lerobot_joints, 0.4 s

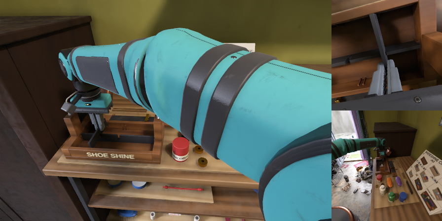R joints -64 25 76 -1 78 46, 434 757 874, 2 0 -100, -31 95 0, 5. Camera 97 366 1245, 77 32 -55, 38 -92 -1
{"j1.pos": -64.1, "j2.pos": 24.8, "j3.pos": 76.0, "j4.pos": -1.2, "j5.pos": 78.2, "j6.pos": 46.5, "grip.pos": 4}

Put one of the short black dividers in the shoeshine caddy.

{"j1.pos": -64.0, "j2.pos": 24.7, "j3.pos": 76.6, "j4.pos": -1.0, "j5.pos": 77.6, "j6.pos": 46.4, "grip.pos": 0}
